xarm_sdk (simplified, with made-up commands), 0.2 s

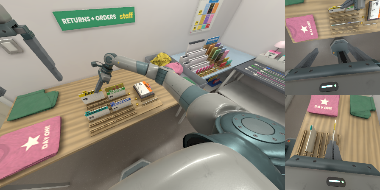R 699 38 969, 0 62 -79, 100 -2 -2, 2. L 461 155 1279, 0 0 -100, 0 -100 0, 128. Base. Camera 126 -36 1463, 59 -31 -75, -46 -89 0
right.set_servo_cartesian([699.2, 37.8, 969.0, -178.9, -38.1, 88.1])
right.set_gripper_position(15)
left.set_servo_cartesian([460.9, 155.3, 1279.5, -180.0, 0.1, 0.0])
left.set_gripper_position(850)
base.move(0.0, 0.0, 0.0)

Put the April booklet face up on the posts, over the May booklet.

right.set_servo_cartesian([698.2, 33.7, 1028.1, -173.5, -41.6, 80.1])
right.set_gripper_position(0)
left.set_servo_cartesian([461.1, 155.4, 1279.3, -179.9, 0.1, 0.0])
